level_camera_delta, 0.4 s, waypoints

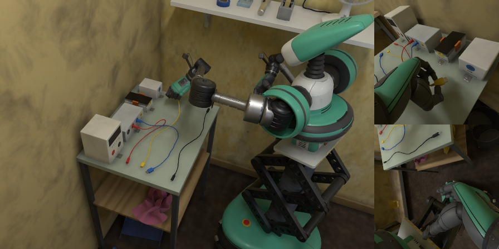R 424 978 1254, 7 24 -97, -62 77 15, 96, tips 15 -12 123, 21 106 124, 4 106 125, -13 107 122, -28 104 102. L -6 1044 1334, -21 94 25, 76 0 65, 5, tips 17 -32 107, 18 -60 109, 6 -45 63, -10 -43 56, -22 -42 51. Base. Camera 1901, 4 68 73, 100 -6 0

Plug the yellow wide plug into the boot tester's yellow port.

R500500500 L456483439500452499495t500496498i501507497m500501500r500500500l501501501 B500500500
